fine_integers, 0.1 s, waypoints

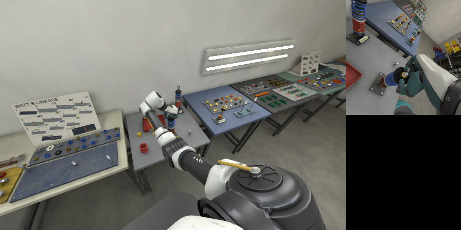R 555 -342 242, 0 0 -100, -17 -98 0, 16, tips 17 25 106, 17 68 107, 6 43 75, -10 40 66, -22 39 60. Base. Head -32 43. Camera 65 -47 807, 62 -39 -68, -53 -85 0
55497,-34229,24230,-31280,2720,19,1582,1746,2495,10632,1735,6817,10729,645,4337,7477,-956,4008,6580,-2153,3870,5952,0,0,0,-5600,7492

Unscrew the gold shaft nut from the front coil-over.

55472,-34202,24229,-31286,2690,32,1663,1739,2492,10623,1733,6815,10733,647,4323,7463,-959,4000,6581,-2123,3871,5867,-5,-26,1,-5583,7493
